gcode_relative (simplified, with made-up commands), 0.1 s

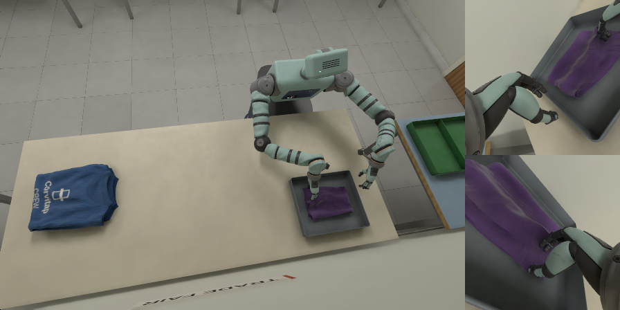R 690 -49 18, 3 0 -100, 99 -10 3, 42, tips 13 14 104, 18 69 105, 4 68 105. L 687 187 116, -1 0 -100, -97 24 1, 42, tips 12 -12 105, 18 -67 106, 4 -67 106. Base. Camera 923 -579 1202, -39 12 -92, 15 99 6

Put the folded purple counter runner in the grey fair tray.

T1 G91 G1 X0.5 Y-0.2 Z3.0 A0.0 B0.0 C0.0 S25.6
T1 M100 (thumb) 0.3 7.3 -1.1
T1 M100 (index) 0.0 -6.0 0.0
T1 M100 (middle) -0.4 -4.5 -0.1
T2 G91 G1 X0.0 Y0.0 Z0.0 A0.0 B0.0 C0.0 S42.3
